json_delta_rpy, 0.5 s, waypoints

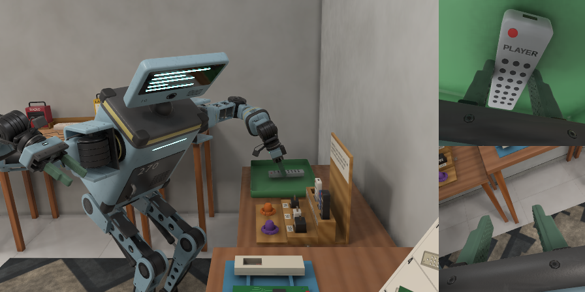R 336 -448 320, 73 32 -60, 40 -92 1, 50. L 392 487 37, 26 21 -94, -62 78 0, 42. Base. Camera 1185 -879 643, -62 73 -29, 77 63 -5

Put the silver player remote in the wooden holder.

{"right": {"position": {"x": -0.2, "y": -0.2, "z": 0.0}}, "left": {"position": {"x": 37.2, "y": -19.1, "z": 87.0}, "rotation": {"roll": 13.3, "pitch": 4.2, "yaw": -26.9}, "grip": 0.28}, "base": {"forward": 0.0, "left": 0.1, "turn_left": 0.0}}
